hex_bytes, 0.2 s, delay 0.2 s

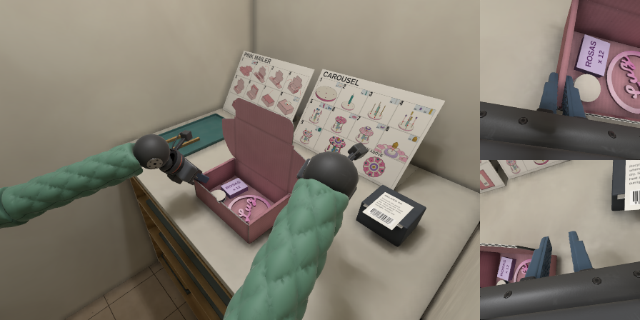R 190 433 488, 22 69 69, 80 28 -54, 26. L -130 526 640, 49 77 42, 66 0 -75, 9. Base. Camera 589, -2 58 81, 100 3 0

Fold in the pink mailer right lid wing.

6F36BF7627A28037FEC277FD8077EA800800800FD9800800800
